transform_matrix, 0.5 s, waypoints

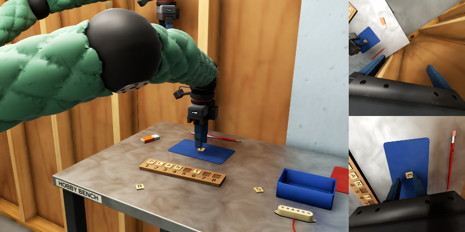R 855 154 35, 0 0 -100, 61 79 0, 32. L 809 444 299, 0 0 -100, 0 100 0, 110. Camera 565 -759 434, 21 92 -32, 97 -22 0
right matrix: -0.791 0.612 0.002 0.855 0.612 0.791 0.002 0.154 -0.001 0.003 -1.000 0.035; gripper: 0.032
left matrix: -1.000 -0.001 -0.002 0.809 -0.001 1.000 -0.001 0.444 0.002 -0.001 -1.000 0.299; gripper: 0.110

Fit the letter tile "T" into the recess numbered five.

right matrix: -0.792 0.610 -0.005 0.817 0.610 0.792 0.003 0.053 0.006 -0.001 -1.000 0.052
left matrix: -1.000 -0.001 -0.001 0.809 -0.001 1.000 0.000 0.445 0.001 0.000 -1.000 0.299
